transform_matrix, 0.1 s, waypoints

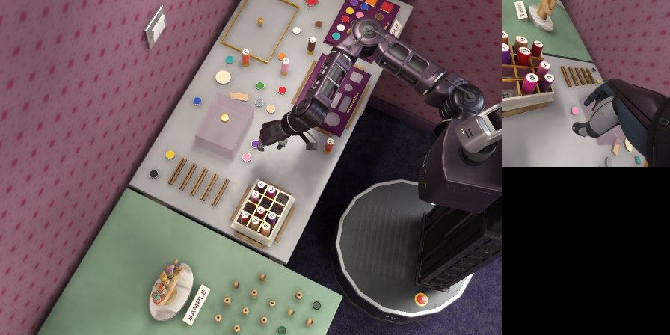R 540 -9 122, 2 0 -100, 93 36 2, 23, tips 13 15 104, 12 64 105, 5 37 63, -8 34 55, -18 33 50. Base. Camera 474 688 1801, 6 -35 -94, -98 -21 2
matrix: -0.361 0.933 0.017 0.540 0.933 0.361 0.002 -0.009 -0.004 0.016 -1.000 0.122; gripper: 0.023; thumb: 0.013 0.015 0.104; index: 0.012 0.064 0.105; middle: 0.005 0.037 0.063; ring: -0.008 0.034 0.055; little: -0.018 0.033 0.050
base: 0.000 0.000 0.000

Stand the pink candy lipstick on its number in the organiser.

matrix: -0.333 0.943 0.017 0.541 0.943 0.333 0.001 -0.043 -0.004 0.017 -1.000 0.122; middle: 0.005 0.037 0.062; little: -0.017 0.033 0.050
